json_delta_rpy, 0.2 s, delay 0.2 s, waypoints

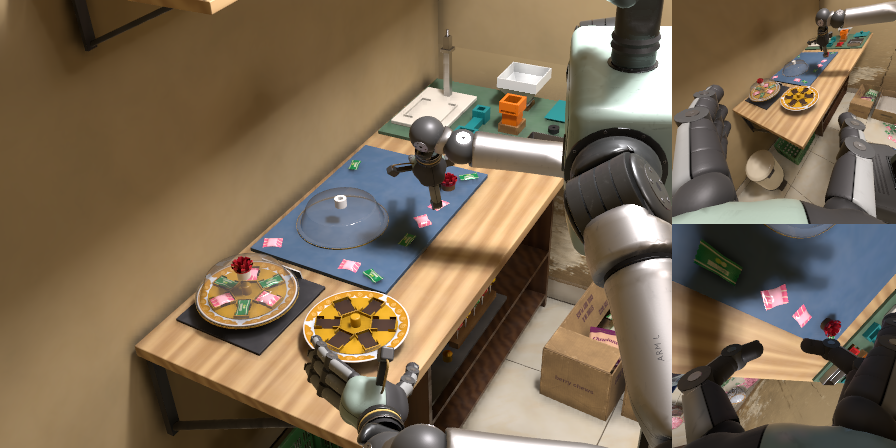R 419 -509 117, 4 -42 -91, 35 -85 40, 39, tips 0 -32 130, 23 102 129, 0 25 131, -23 102 129. L 403 310 351, 34 -91 -22, -91 -26 -32, 126, tips 0 76 145, 23 -74 147, 0 -74 147, -23 -74 147. Camera 170 1180 1230, 23 -79 -57, -97 -22 -8

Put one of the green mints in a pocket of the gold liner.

{"right": {"position": {"x": -30.1, "y": -113.0, "z": -25.7}, "rotation": {"roll": 11.9, "pitch": 2.5, "yaw": -0.6}, "grip": 0.27, "thumb": {"thumb_x": 0.0, "thumb_y": 5.5, "thumb_z": -0.3}, "index": {"index_x": 0.0, "index_y": 1.0, "index_z": 0.0}, "middle": {"middle_x": 0.0, "middle_y": -1.0, "middle_z": 0.8}, "ring": {"ring_x": 0.0, "ring_y": 1.0, "ring_z": 0.0}}, "left": {"position": {"x": 0.1, "y": 0.1, "z": -0.1}, "rotation": {"roll": 0.0, "pitch": 0.0, "yaw": 0.4}}}
